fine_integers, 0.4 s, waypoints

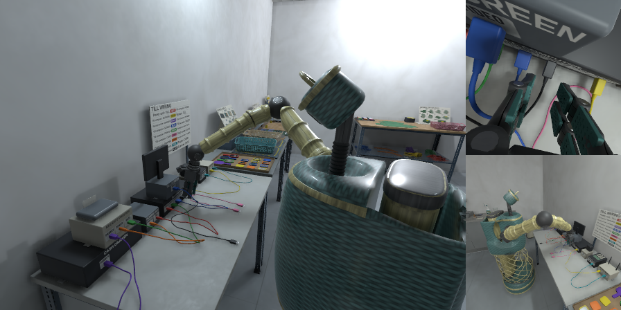R 786 -94 872, 19 6 -98, 39 -92 1, 35. Base. Camera -106 699 1474, 58 -76 -31, -79 -61 2
78585,-9440,87231,-30382,-6167,-3041,3507,0,0,0

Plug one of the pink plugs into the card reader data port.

74684,-12235,94828,-28160,-12302,-2381,4459,6,0,3
